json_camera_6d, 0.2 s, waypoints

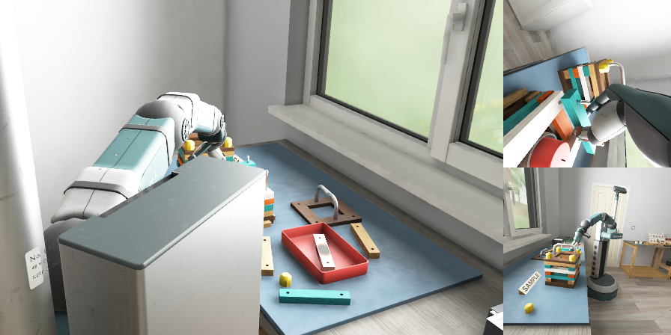R -73 -1 1487, 47 69 55, -45 -35 82, 12, tips 16 28 124, 16 65 125, 7 45 63. Base. Camera 714, 3 -92 -38
{"arm": {"position": [-0.073, -0.001, 1.487], "rotation": [-0.764, 0.628, -0.145, -0.447, -0.353, 0.822], "gripper": 0.012, "thumb": [0.016, 0.028, 0.124], "index": [0.016, 0.065, 0.125], "middle": [0.007, 0.045, 0.063]}, "base": [0.000, 0.000, 0.000]}

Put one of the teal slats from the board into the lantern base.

{"arm": {"position": [-0.073, 0.003, 1.489], "rotation": [-0.764, 0.629, -0.143, -0.445, -0.353, 0.823], "gripper": 0.000, "thumb": [0.017, 0.043, 0.120], "index": [0.017, 0.051, 0.121], "middle": [0.007, 0.045, 0.063]}, "base": [0.000, 0.000, 0.000]}
